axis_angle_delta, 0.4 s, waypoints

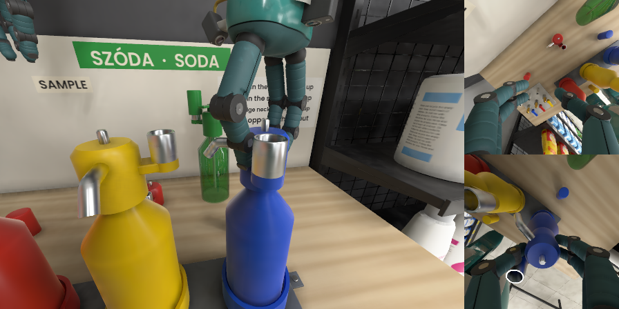R 368 -34 244, 0 1 -100, 76 -65 -1, 41, tips 0 -29 144, 12 28 146, -12 30 146. L 517 336 361, -1 0 -100, -50 -87 0, 40, tips 0 29 145, 12 -28 146, -12 -28 146. Base. Camera 200 0 301, 93 -1 -37, -1 -100 0

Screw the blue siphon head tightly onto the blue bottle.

right position: 0.0 -0.2 -0.4; rotation: -0.01 0.02 -1.00 33.9; gripper: 2.6; thumb: 0.0 3.0 -1.1; index: 0.0 -2.3 -0.7; middle: 0.0 -2.8 -0.9
left position: 0.0 0.0 0.0; rotation: 0.30 0.66 0.68 0.4; gripper: 4.0; thumb: 0.0 0.0 0.0; index: 0.0 0.1 0.0; middle: 0.0 0.1 0.0
base: 0.0 0.0 0.0
